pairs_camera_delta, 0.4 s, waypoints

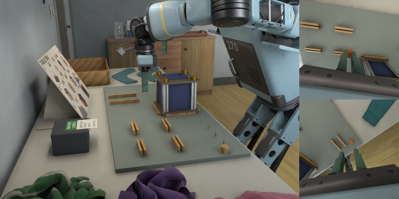R 80 -257 1530, 1 95 32, 23 -32 92, 26. L -16 -42 1005, 2 95 31, -10 -31 95, 11. Base. Camera 449, -2 -95 -32

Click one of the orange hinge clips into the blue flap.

R: position x=+0 y=+0 z=+0 | L: position x=+47 y=-71 z=+83 rotation rx=+0.3 ry=-3.6 rz=-1.0 grip=-11 | base forward=+0 left=+0 turn_left=+0.0
